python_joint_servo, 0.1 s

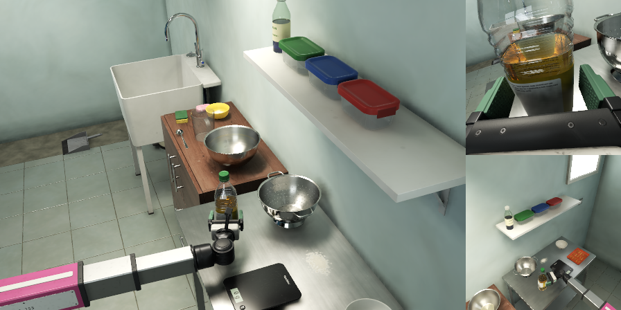R joints 4 90 143 164 90 -73 90, 851 110 105, 37 93 1, 93 -37 0, 94. Camera 471 -1266 1255, 25 81 -53, 94 -32 -6
arm.servo_j([0.072, 1.576, 0.143, 0.164, 1.579, -1.268, 1.573])
arm.gripper.move(0.094)

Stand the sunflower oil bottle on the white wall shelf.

arm.servo_j([0.046, 1.576, 0.146, 0.167, 1.579, -1.242, 1.573])
